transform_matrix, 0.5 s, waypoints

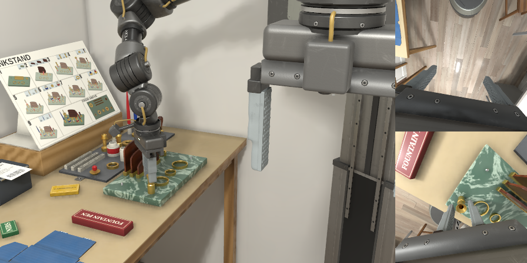R 363 -358 877, 0 0 -100, -18 -98 0, 32. L 569 395 1233, 0 0 -100, -50 87 -1, 110. Base. Camera 858 633 1398, -51 -79 -34, -83 55 -1
right matrix: 0.984 -0.181 -0.001 0.363 -0.181 -0.984 -0.002 -0.358 -0.001 0.002 -1.000 0.877; gripper: 0.032
left matrix: -0.868 -0.496 0.002 0.569 -0.496 0.868 -0.005 0.395 0.001 -0.005 -1.000 1.233; gripper: 0.110
base: 0.000 0.000 0.000

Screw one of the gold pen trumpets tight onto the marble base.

right matrix: 0.568 0.823 0.001 0.362 0.823 -0.568 -0.003 -0.358 -0.002 0.003 -1.000 0.877
